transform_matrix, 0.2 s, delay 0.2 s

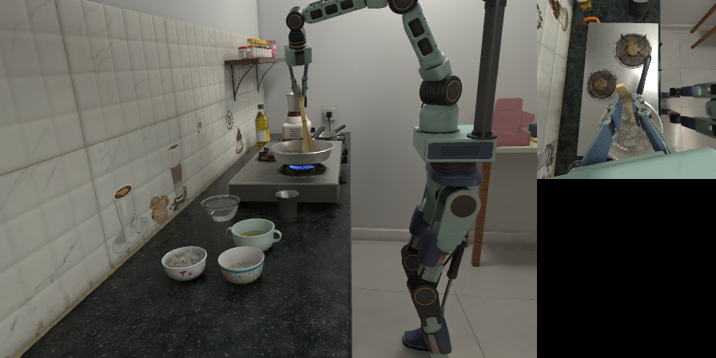R 546 -28 387, 4 -38 -93, -95 -29 7, 20. Base. Camera 333 1489 501, 22 -93 -29, -97 -21 -6
matrix: 0.295 -0.954 0.045 0.546 -0.880 -0.290 -0.377 -0.028 0.373 0.072 -0.925 0.387; gripper: 0.020
base: 0.000 0.000 0.000

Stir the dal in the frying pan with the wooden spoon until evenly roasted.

matrix: 0.246 -0.966 -0.073 0.514 -0.940 -0.220 -0.260 0.004 0.236 0.133 -0.963 0.370; gripper: 0.000
